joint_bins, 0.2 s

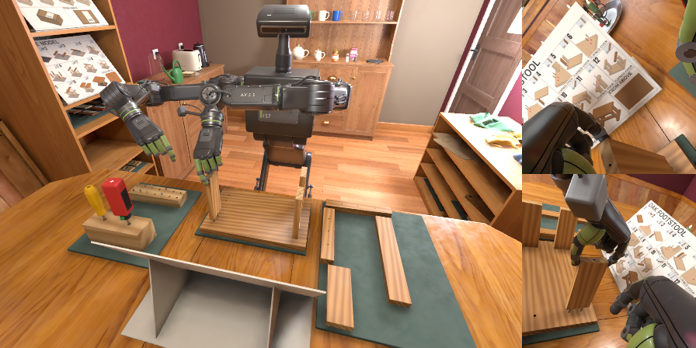R joints 83 71 -68 93 123 -76 -27, 450 -291 1008, -17 25 -95, 59 80 11, 45, tips 15 6 121, 15 89 123, 7 43 74, -10 40 66, -21 39 59. L joints 105 -9 -94 77 68 -92 84, 488 -131 981, -1 14 -99, -100 -1 1, 36, tips 15 -12 125, 15 -81 126, 6 -45 63, -10 -43 56, -22 -41 51. Torso joints 350. Base. Camera 1055 164 1397, -81 -20 -56, -24 97 0

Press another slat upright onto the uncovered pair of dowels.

128 128 128 128 128 128 128 121 128 128 128 128 128 128 128 128 128 128 128 128 128 128 128 127 129 128 130 128 128 128 56 128 128 128 128 128 128 128 128 128 128 128 128 128 128 128 128 128 128 128
